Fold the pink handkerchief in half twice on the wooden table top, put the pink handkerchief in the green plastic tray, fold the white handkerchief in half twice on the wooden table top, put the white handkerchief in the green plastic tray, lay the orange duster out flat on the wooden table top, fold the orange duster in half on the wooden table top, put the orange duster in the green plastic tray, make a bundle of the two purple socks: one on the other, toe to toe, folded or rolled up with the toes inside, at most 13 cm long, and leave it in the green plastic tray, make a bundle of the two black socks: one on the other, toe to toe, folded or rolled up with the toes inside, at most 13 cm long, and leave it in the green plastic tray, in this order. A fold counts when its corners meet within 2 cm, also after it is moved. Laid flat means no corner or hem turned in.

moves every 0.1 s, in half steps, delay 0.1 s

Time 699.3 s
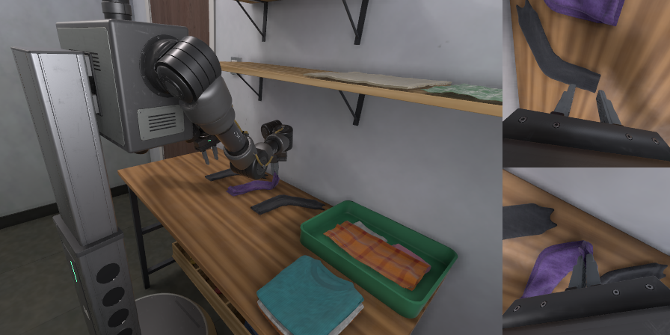C525 R533629519517598513598485484004e502584446 L461623531518597516428525436040e384597524

R454488501489466477500
R454492499491466477500
R454496495493466478500
R456502491496466476500e494522472
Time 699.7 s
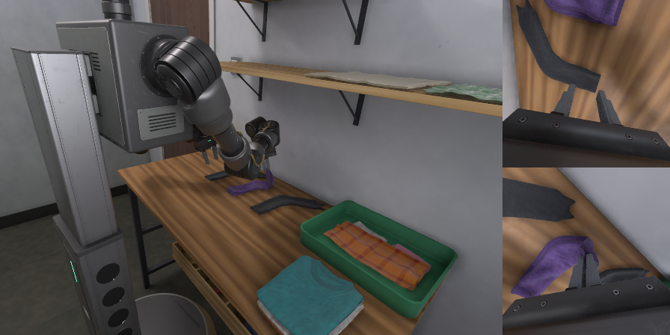C525 R523627520530595512595469507004e497586447 L461623531518597516428525436040e384597524

R457508489498466476500e506520462
R459512489499468478500e516516463
R463514490501470480500e524510469
R467518488501474480500
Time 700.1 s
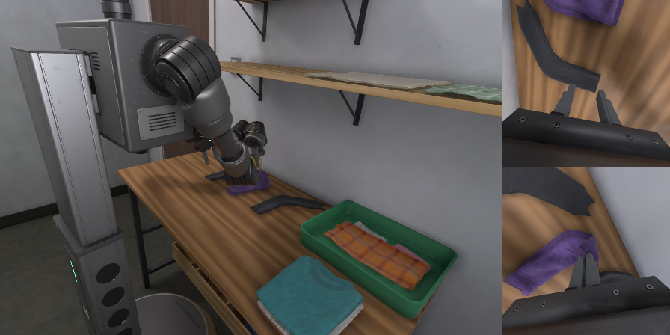C525 R514628518543588520582453531004e499591439 L461623531518597516428525436040e383597524

R469518488503476482500
R471520488505478484500
R473522488507480486500
R477524488507484488500
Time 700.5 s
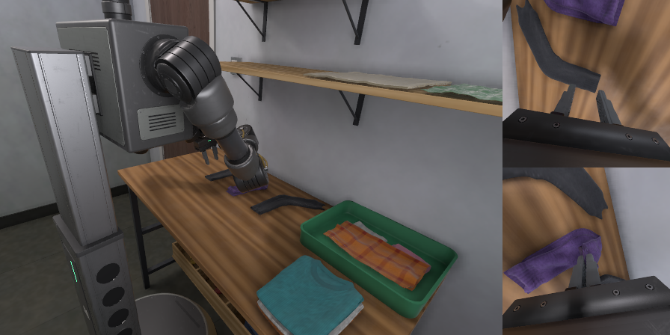C525 R507632515550581530569442542004e508589435 L461623531518597516428525436040e383597524

R481524489507486490500
R484522493506488492500
R488520493504490494500
R488518493502492496500
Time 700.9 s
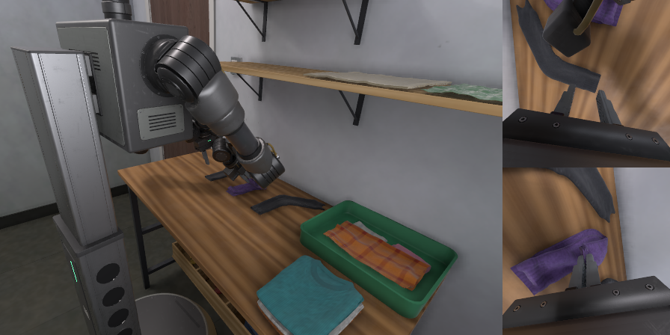C525 R504637513552576539561435545004e517582437 L461623531518597516428525436040e383597524

R490518493502494496500
R494512496
hold
hold
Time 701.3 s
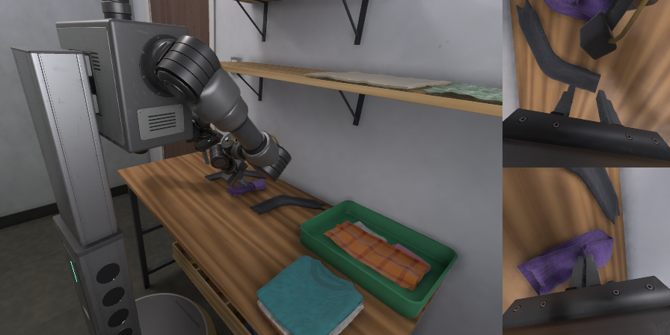C525 R502640512553574542558433546004e519580438 L461623531518597516428525436040e383597524

hold
hold
R494502498502500498500
R490502495502500496510
R490500497502498498508
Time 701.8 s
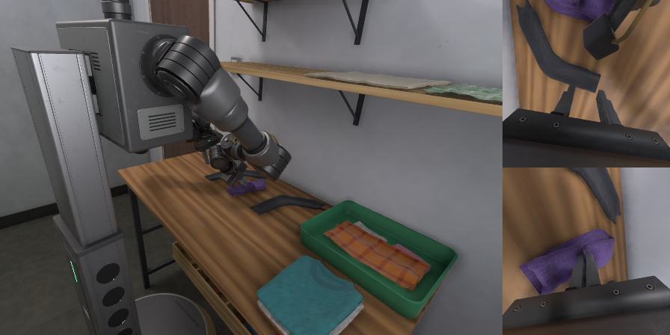C525 R501640512553574542558432546004e519580439 L461623531518597516428525436040e383597524

R496496500500498500518
R500492498500500500500
R498492496
R498492498
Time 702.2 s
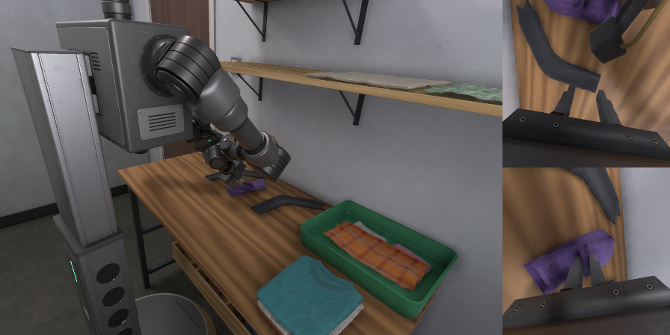C525 R500639511553573542557432546021e518581438 L461623531518597516428525436040e383597524

hold
hold
hold
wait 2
R489500491500498504497
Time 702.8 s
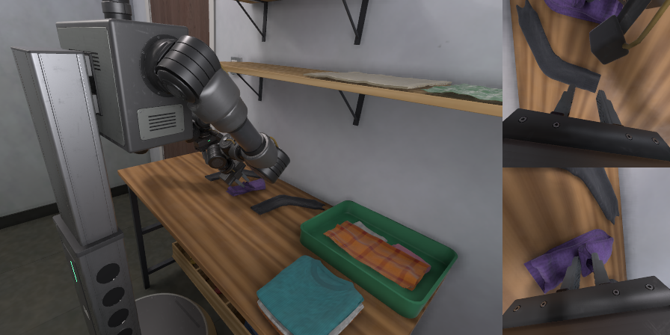C525 R500638511553573542557432545022e518581437 L461623531518597516428525436040e383597524

R479500485499496508500
R475498480499494510500
R479490483499496512508
R487474489499498516500
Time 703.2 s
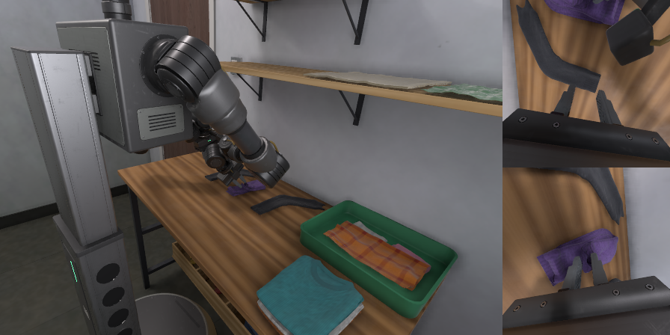C525 R497638508548576544560435547019e517583434 L461623531518597516428525436040e383597524

R500456496497502518520
R522450507493508520500
R537456518489514521508
R545468525485518521500
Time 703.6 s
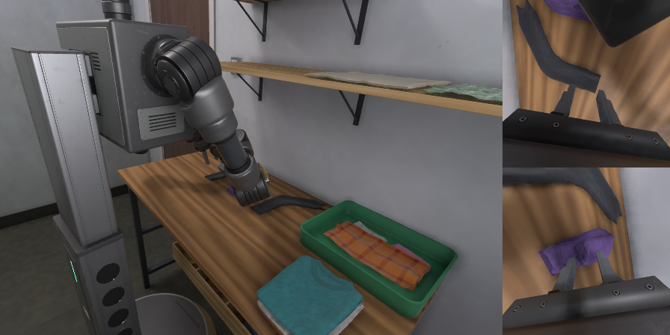C525 R498630509538584539569446548045e504595424 L461623531518597516428525436040e383597524

R542480527483518521500
R527492518489514515500e460498530
R512496507496506506500e504500496
Re523504477
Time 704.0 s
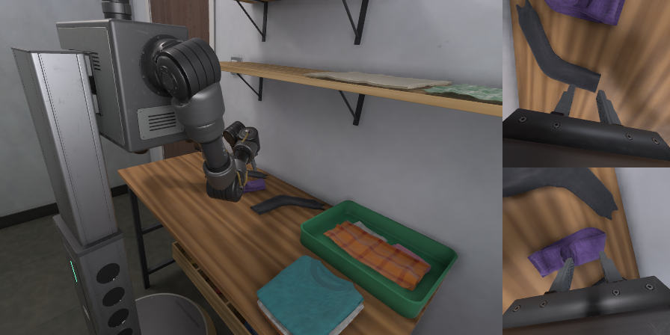C525 R505627513530591528580460544047e485598431 L461623532518597516428525436040e383597524

Re523502477
Re523504479
Re521502481
Re521500483
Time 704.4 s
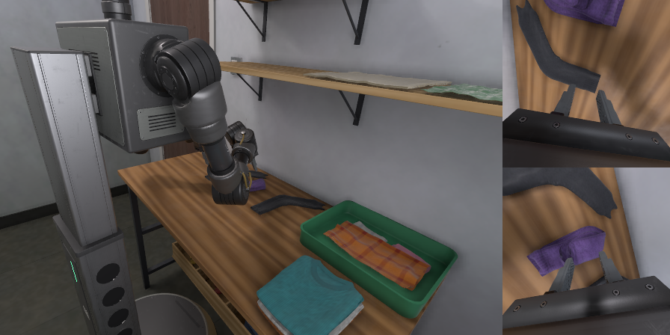C525 R505626513531591528580459544047e489599427 L461623531518597516428525436040e384597524

R502500502500500502507e517498489
R517498509495506508500
R531494520489514515500
R525494520491512513500
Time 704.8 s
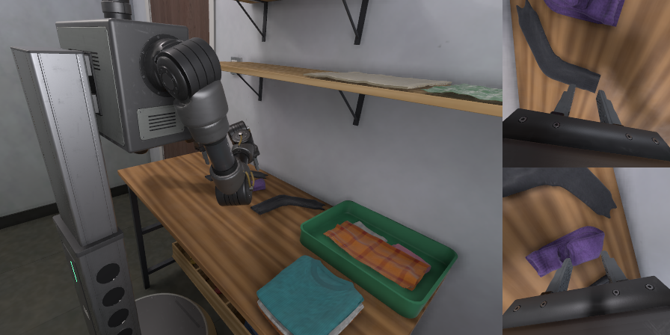C525 R508626514527593523584465542054e490598429 L461623531518597516428525436040e383597524

Re499494516
R502500500500500500505
R512498503498504504500
R523496514493508510503
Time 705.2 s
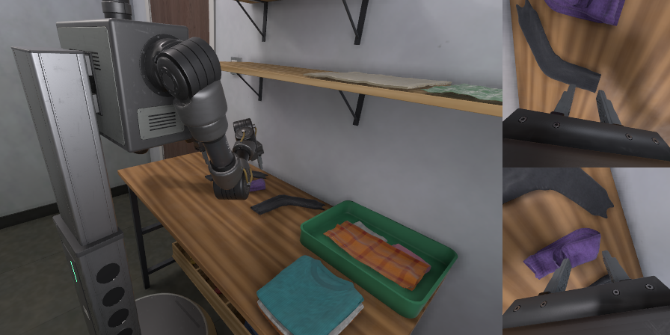C525 R510626516524595520586469541059e490597432 L461623531518597516428525436040e383597524

R529498522489512513500
R529498522489510511500
R519500513494508508500
R508498505
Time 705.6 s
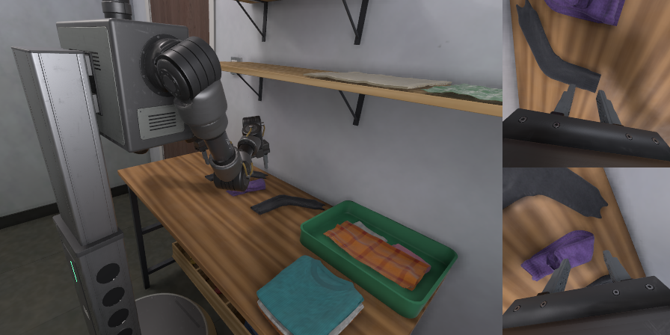C525 R515625520518597513590478537062e490593439 L461623532518597516428525436040e383597524

hold
hold
hold
R508510503498502506497
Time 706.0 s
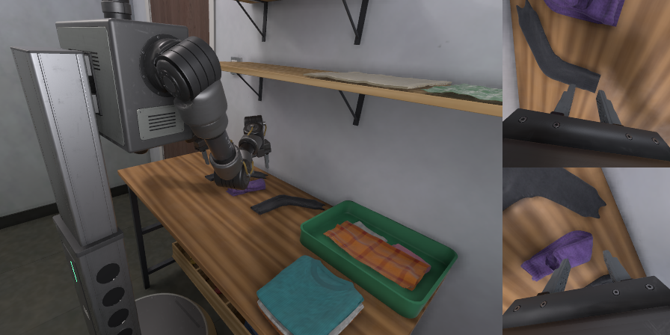C525 R516625520518598513591479536062e490592440 L461623531518597516428525436040e383597524

R514522503495504512494
R520532503493508518500
R518540503491510519496
R516546505488510523500
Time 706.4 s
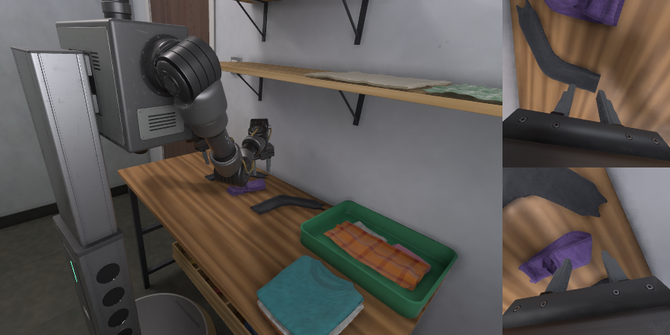C525 R519630520509599508594489533051e490591443 L461623531518597516428525436040e383597524

R508552503488508525500
R502550502489506521500
R500546500491502517500
R498538500493500514500
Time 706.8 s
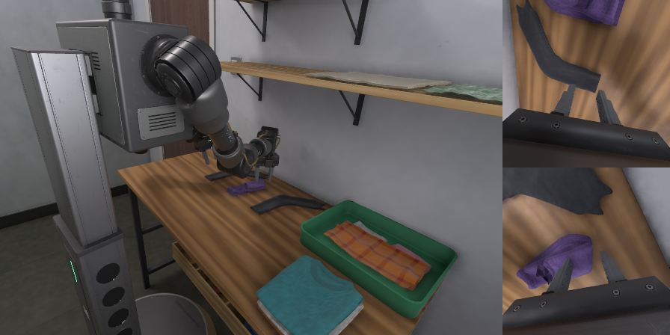C525 R520641521492600499596508528052e492584451 L461623531518597516428525436040e383597524

R498530498495500510500
R498516498498500506500
hold
hold
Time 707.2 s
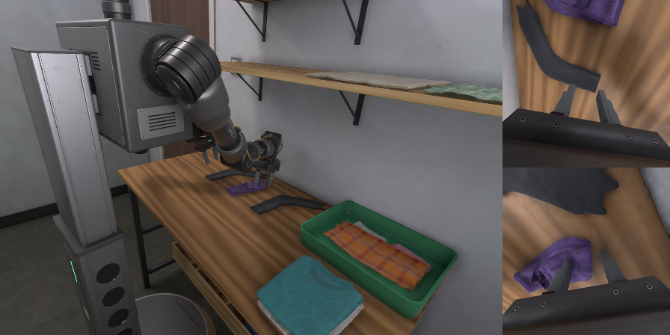C525 R520645521487599497595513528052e494582453 L461623531518597516428525436040e383597524

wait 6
R500504500
R500504500498500500493
R496504498498500502500
R494504498500500504488
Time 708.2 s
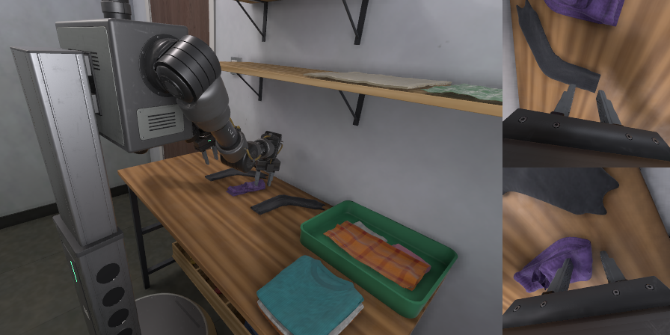C525 R520645521487599496595513528052e494582454 L461623531519597516428525436040e383597524

R492504497500500504500
R490506495498498504482
R488506495498498506500
R488504495497500508484
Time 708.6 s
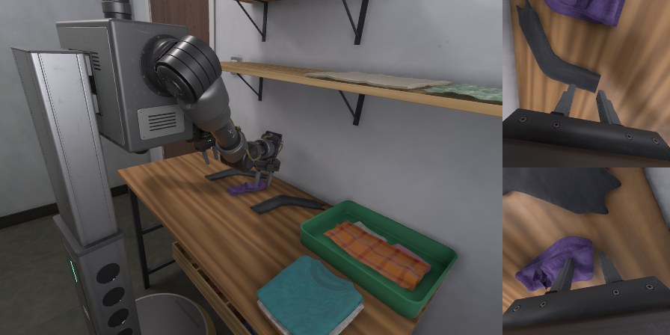C525 R519645521485599496595515528038e494582454 L461623531518597516428525436040e383597524

R492504497497500508500
R494504498497500508494
R492504497497500508500
R492502497497500508494
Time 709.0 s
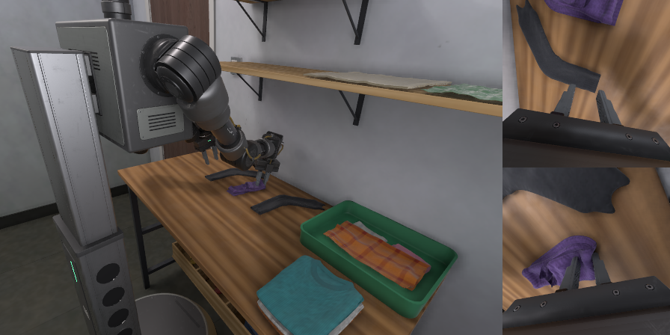C525 R517645520479598494594522528023e494580455 L461623531518597516428525436040e383597524

R492502497
R494502496500500502495
R494502496
R494504496
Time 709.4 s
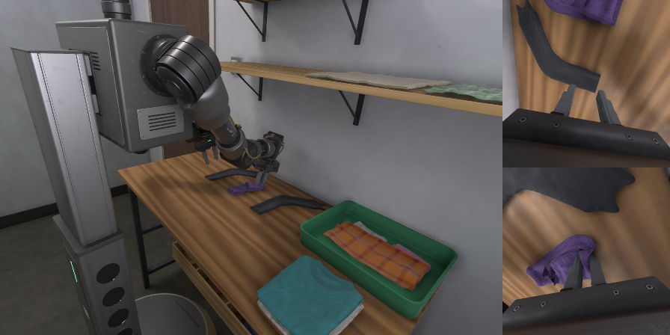C525 R516645520477597493593524528014e493580456 L461623531518597516428525436040e383597524

hold
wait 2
R498502498500500500493
R498502498500500500493
R498504500500500500493
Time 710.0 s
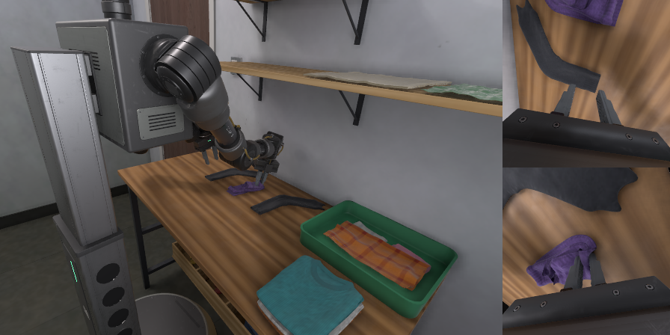C525 R516645520477597494593524528013e493581455 L461623531518597516428525436040e383597524

R500504498
hold
hold
hold
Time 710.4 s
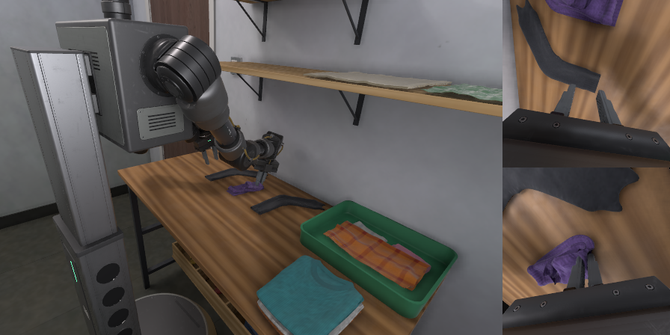C525 R515645520476597494593524528007e493581455 L461623531518597516428525436040e383597524

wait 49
Re514494501
Re524488504
R502504498e530484506
Re532480508
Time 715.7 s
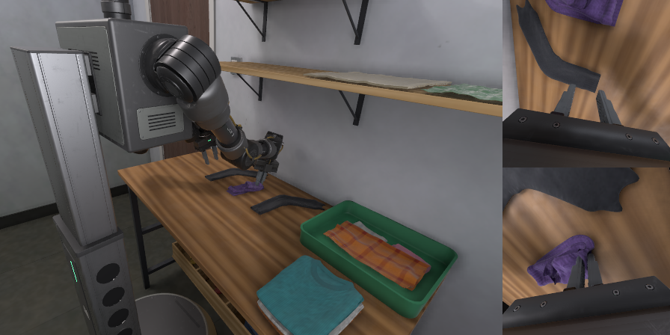C525 R515645520477597494593524528007e495579456 L461623531519597516428525436040e383597524

Re538476508
Re541470511
Re543464513
Re543458515
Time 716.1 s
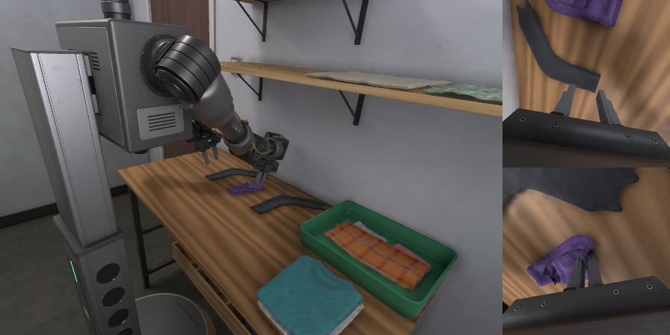C525 R515645520477597494593524528007e502575457 L461623531519597516428525436040e383597524

R500502498e541452519
Re537446522
Re528444526
Re518442531
